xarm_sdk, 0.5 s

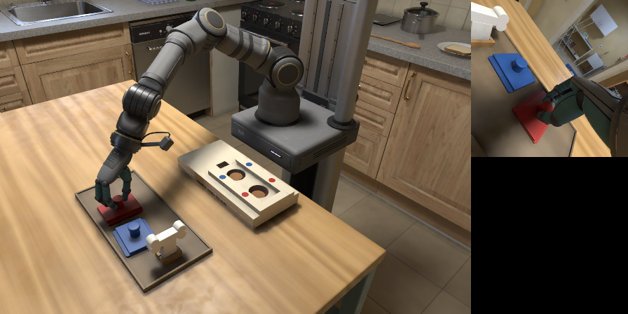R 646 96 37, 0 0 -100, 98 21 0, 16, tips 13 23 104, 18 53 105, 3 50 106. Base. Camera 846 709 565, -54 -63 -56, -77 64 2
arm.set_servo_cartesian([645.6, 95.5, 37.1, -179.8, -0.2, 101.8])
arm.set_gripper_position(170)
arm.move_thumb(12.5, 22.7, 104.4)
arm.move_index(17.9, 52.7, 105.5)
arm.move_middle(3.1, 50.2, 105.7)
base.move(0.0, 0.0, 0.0)

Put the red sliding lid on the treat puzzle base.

arm.set_servo_cartesian([640.3, 95.0, 48.4, -179.8, -0.1, 105.5])
arm.set_gripper_position(0)
arm.move_thumb(13.5, 36.4, 101.7)
arm.move_index(17.0, 43.5, 103.8)
arm.move_middle(3.1, 48.9, 104.6)
base.move(0.1, 0.0, 0.0)
